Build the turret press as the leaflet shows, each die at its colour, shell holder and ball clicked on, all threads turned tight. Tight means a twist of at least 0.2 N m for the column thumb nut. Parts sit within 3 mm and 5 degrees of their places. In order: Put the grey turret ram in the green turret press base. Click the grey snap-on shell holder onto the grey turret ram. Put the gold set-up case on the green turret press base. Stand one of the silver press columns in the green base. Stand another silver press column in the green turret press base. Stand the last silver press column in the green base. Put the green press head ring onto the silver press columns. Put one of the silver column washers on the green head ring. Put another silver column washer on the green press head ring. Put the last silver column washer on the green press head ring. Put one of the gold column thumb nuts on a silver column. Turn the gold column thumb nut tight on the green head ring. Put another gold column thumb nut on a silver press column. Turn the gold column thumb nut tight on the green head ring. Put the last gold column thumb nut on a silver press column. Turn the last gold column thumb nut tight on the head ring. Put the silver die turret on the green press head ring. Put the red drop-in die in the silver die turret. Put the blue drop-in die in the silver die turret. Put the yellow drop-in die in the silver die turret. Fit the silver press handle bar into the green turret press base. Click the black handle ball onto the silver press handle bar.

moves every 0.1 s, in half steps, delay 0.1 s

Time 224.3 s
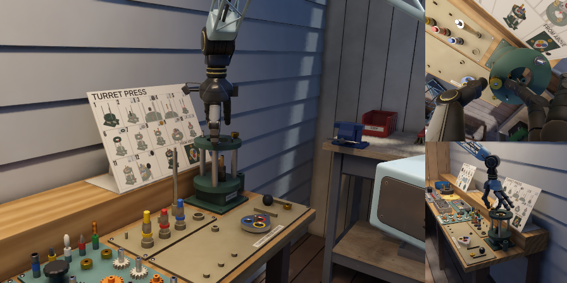C514 R504565524500600505499495600035t500470676i530625657m500528678r470625657e532442423

R500500500500412500500
R502500499500412500500
R503500500500412500500
R503498500498410501500
R500500500498408501500e538492529
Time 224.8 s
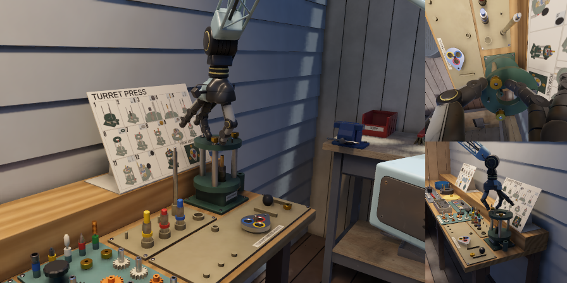C514 R504565524496600504425495566035t500470676i530625657m500528678r470625657e542437429

R501500502500408500500
R500500500500408500500
R500498500500408503500
R501500502500408503500
R501500502500408500500e528504524
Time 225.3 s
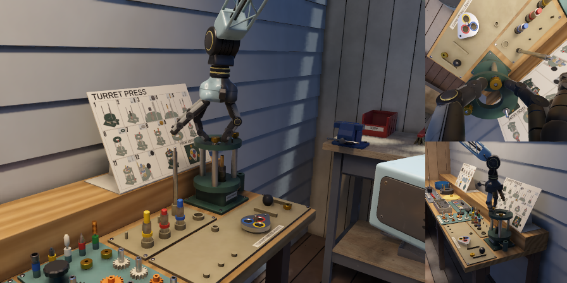C514 R504565524494600499401494485035t500470676i530625657m500528678r470625657e552435437

R499500498500406500500
R499502498500406500500
R503500500500406500500
R501500502500404500500
R500500500500412500500e521510519
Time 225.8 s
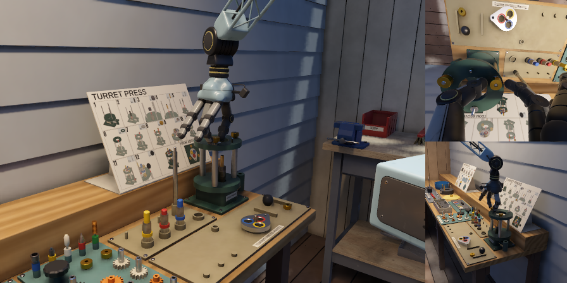C514 R504565524497600496442495419035t500470676i530625657m500528678r470625657e560437444

R500500500498428501500
R500500500498452501500
R500500500500480500500
hold
hold
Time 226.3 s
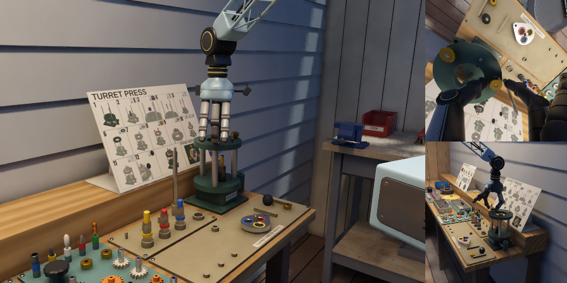C514 R504565524499600495494495400035t500470676i530625657m500528678r470625657e565439447

hold
Rt500508500i500501499m500491499r500501499
hold
Rm500491499
Rt500505500i500501499m500491499r500501499
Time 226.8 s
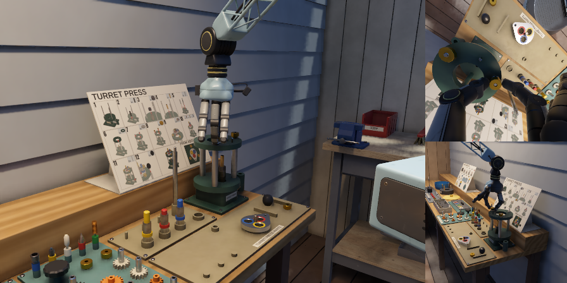C514 R504565524499600495493495400024t500474676i530625656m500522677r470626656e565439447

Rt500507499m500491499
Rt500508498m500490498
Rt500510497
Rt500512496
Rt500513494
Rt500514494
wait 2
R500500497500522500500
R500500497500546500500
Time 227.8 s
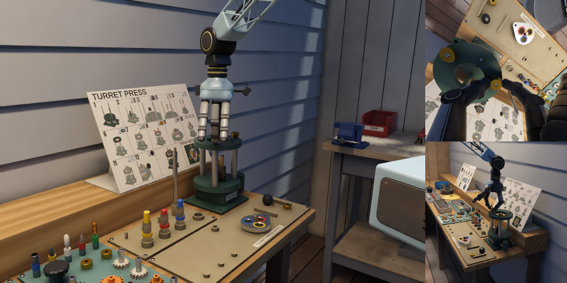C514 R504565524499600495491495401021t500477676i530626655m500521678r470626655e565439447

R500500497500570500500
R500500497500588500500e472488476
R500498497500598500500
R499498498502598499500
R499498498502598499500
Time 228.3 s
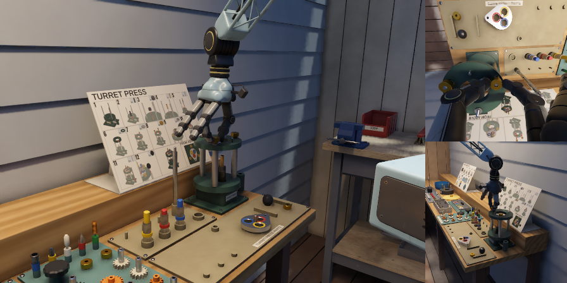C514 R504565524495600496427494432021t500477675i530626655m500521678r470626655e560437443

R499498498500596500500
R499498498500594500500
R499498498500594500500e461500467
R497498500502592499500
R497498500500592497500
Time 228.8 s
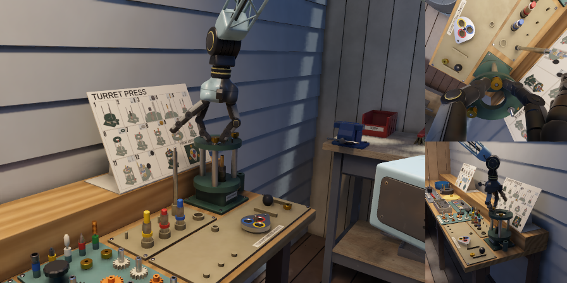C514 R504565524494600501401494515021t500478675i530626655m500522679r470626655e551435436

R498498501499592498500
R498498501500592500500
R498498501502590499500
R498498501502590499500e455516469
R500498503499588498500
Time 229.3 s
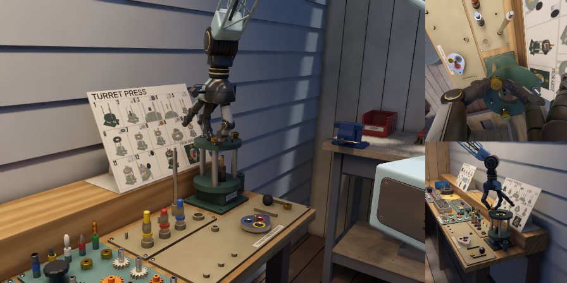C514 R504565524496600504440495580021t500478675i530626655m500522679r470626655e541437428

R500498503499588498500
R501498502500588500500
R501498502500588500500e461526477
R501498502499588498500
R501498502499590498500
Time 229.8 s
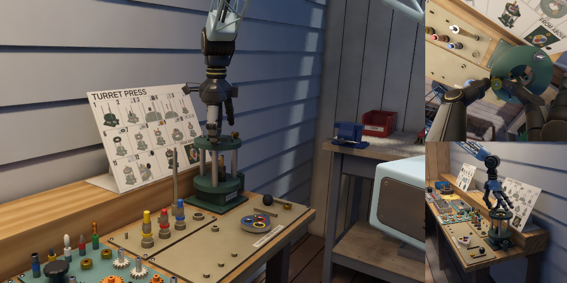C514 R504566524500600504527496596021t500478675i530626655m500522679r470626655e531443422

R501498502500590500500
R501498502500588500500
R503498500499588498500e472534488
R503500500499588498500e469540488
R503498500500588500500e469540488
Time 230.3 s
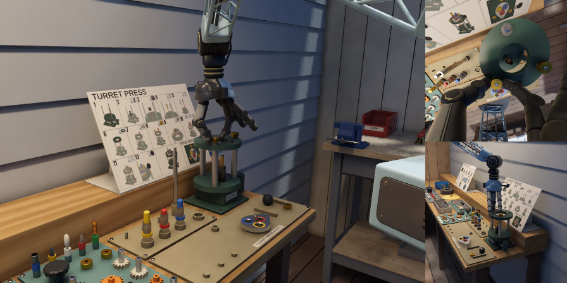C514 R503566524504600502589496545021t500478675i530626655m500522679r470626655e523451418

R503498500500588500500
R502498499500588500500
R502498499498590501500
R503500498498590501500e475544493
R503500498500590500500e457576482
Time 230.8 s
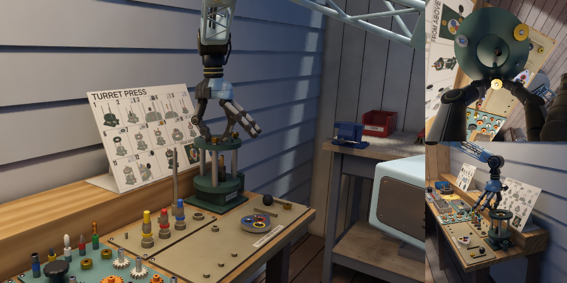C514 R504566524504600498593496463021t500478675i530626655m500522679r470626655e517460417

R502500496499594498500e451602477
R500498497498588501500e462592485
R500498497498574501500e477566492
R499498496498552501500
R500500497500524500500
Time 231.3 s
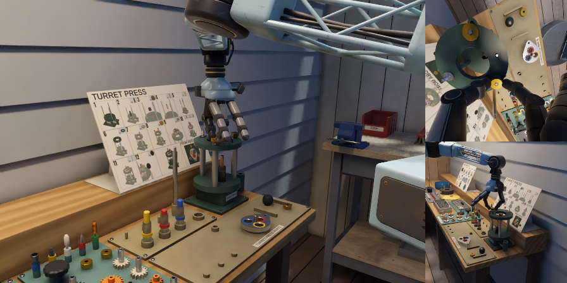C514 R504566524501600495540495409021t500477675i530626655m500522679r470626655e507481413

hold
R499498496
hold
Rt500500501m500494498
Rt500500501m500499500
R499498496498490501500t500500499m500501500
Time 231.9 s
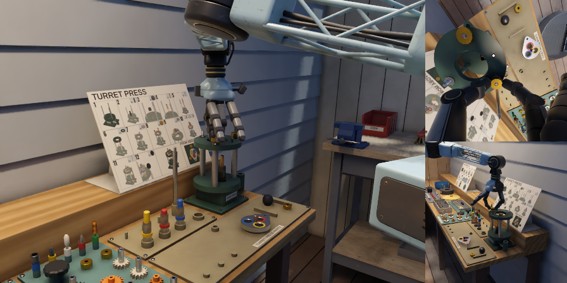C514 R504566524501600495535495406021t500477676i530626655m500522679r470626655e507482413

R499500498498478501500t500501499e500502500
R502502499500460500500t500501499m500502500
R502502499500440500500t500500499m500502500
R500500497500424500500t500496499m500505500e501488494
R503500500500418500500t500493499i500499501m500506499r500499501
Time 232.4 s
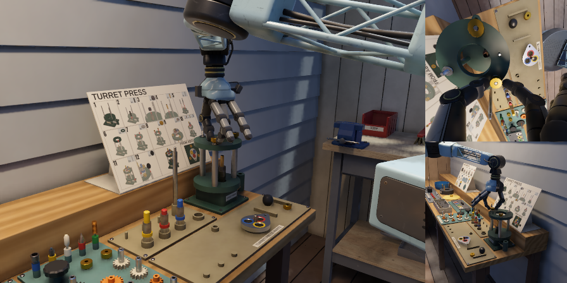C514 R503566524502600495560495420025t500475676i530626655m500523679r470626655e507481413

R500500500500418500500t500492500e500488490
R500498500500418500500t500496500m500502499
R500498500500418500500t500500501i500499501r500499501e501484492
R500498500501418502500
R502500499501418502500e501480492
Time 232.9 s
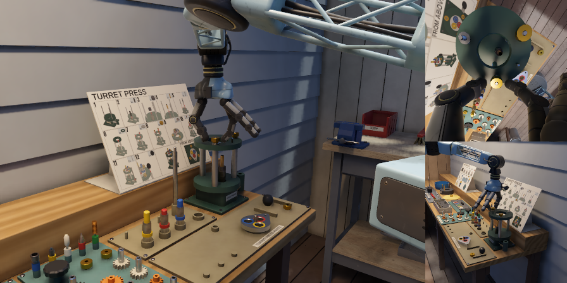C514 R504565524504600498599495484037t500468675i530625656m500529678r470625656e507477412

R502498499502418499500
R500500500502418499500
R500500500500418500500e506476495
R502498499500418500500
R502500499500418500500e509476499
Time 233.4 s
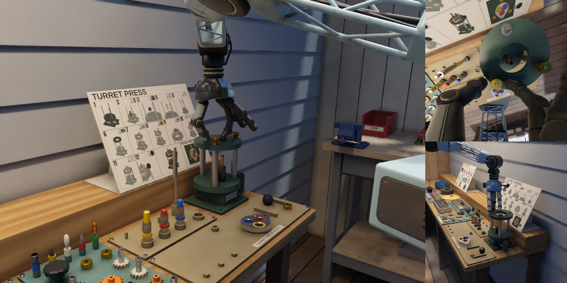C514 R504565524504600502581496558036t500469676i530625657m500529678r470625657e509471410

R500498500500418500500
R501500502500418500500e513472501
R501498502501418502500
R502500499500418500500e516470505
R502498499500418500500
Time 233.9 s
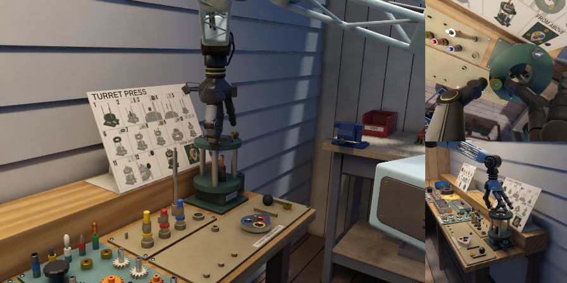C514 R504566524500600504517496598036t500470676i530625657m500529678r470625657e512463411

R500500500500418500500e517476510
R500500500501418502500
R501500502501418502500
R503498500500418500500e523474515
R503498500502416499500
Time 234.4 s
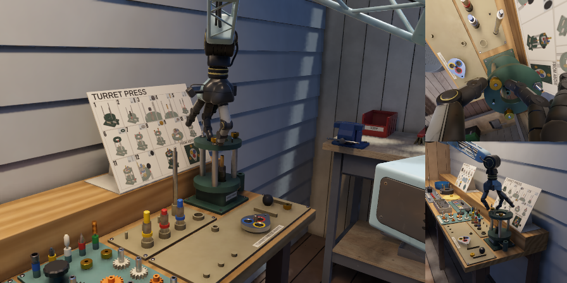C514 R503566524496600504444495582036t500470676i530625657m500529678r470625657e518455414

R499500498500414500500
R500498500500414500500e525480521
R504500502500414500500
R500500500500412500500
R500498500500412500500e526484523
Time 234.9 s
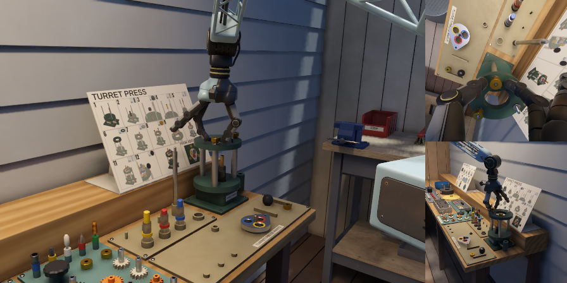C514 R504566524495600501401495516036t500470676i530625657m500529678r470625657e524449419

R501498502500412500500
R500500500500410500500e524490522
R500500500500410500500
R500500500500408500500e524492522
R500500500498408501500
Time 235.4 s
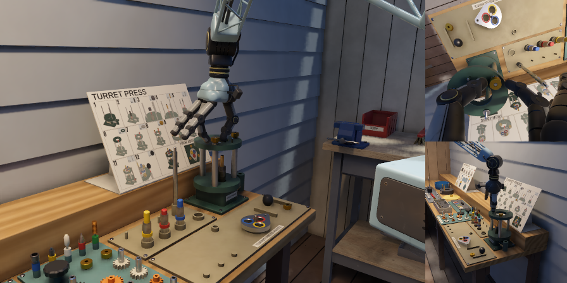C514 R504566524496600497422495437036t500470676i530625657m500529678r470625657e532445425

R500500500498410501500e521494519
R501500502500422500500
R500500500500436500500
R499500498500462500500
hold
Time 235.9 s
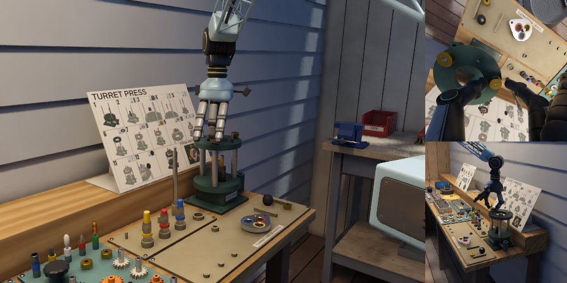C514 R504566524499600495488495401036t500470676i530625657m500529678r470625657e537444430

hold
hold
Rt500508500i500501499m500494502r500501499
Rm500491499
Rm500490499
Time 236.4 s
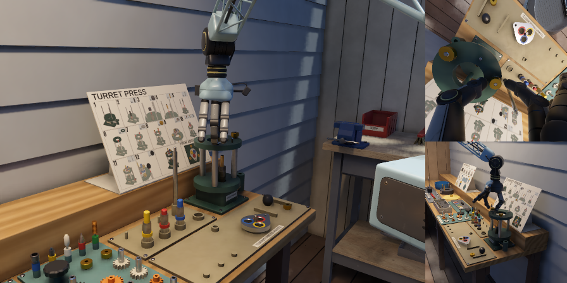C514 R504566524499600495494495400034t500471676i530625657m500528678r470625657e538443430

Rt500505499i500501499m500488497
Rt500506498m500489497
Rt500508498m500489497
Rt500510497
Rt500512496
Rt500514495
Rt500515495m500489496
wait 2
R500498497500522500500
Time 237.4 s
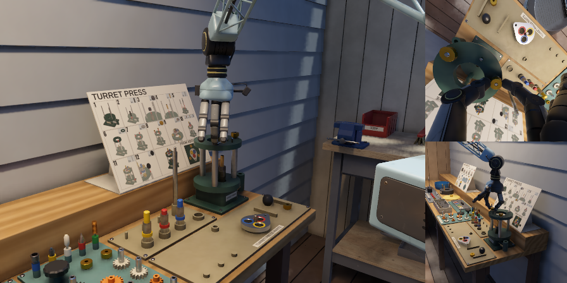C514 R504566524499600495493495400021t500477676i530626655m500521678r470626656e538443431

R500498497500546500500e486502488
R500500497500570500500
R500500497500586500500e477506479
R500498497500592500500
R500498497500594500500e474510474
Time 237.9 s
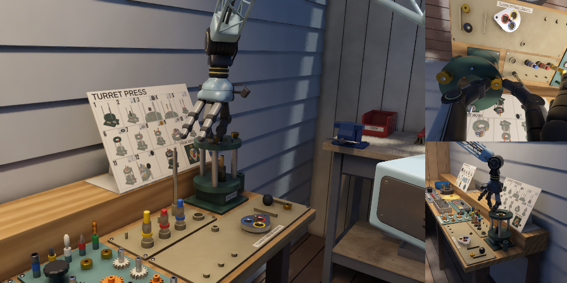C514 R504566524496600496441494419021t500477676i530626655m500522678r470626656e534445428

R498498497500594500500
R498498497500592500500
R498498497500590500500e471512474
R498498497500590500500
R496498498500590500500e468518474
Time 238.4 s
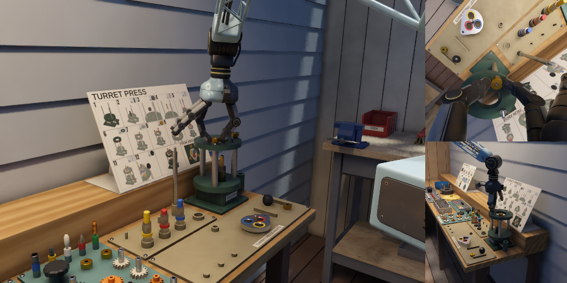C514 R504566524494600499401494492021t500478676i530626655m500522678r470626656e528447422

R497498500500588500500
R497498500500588500500e464530472
R497498500500588500500
R496498501502586499500e467532475
R496498501500584500500
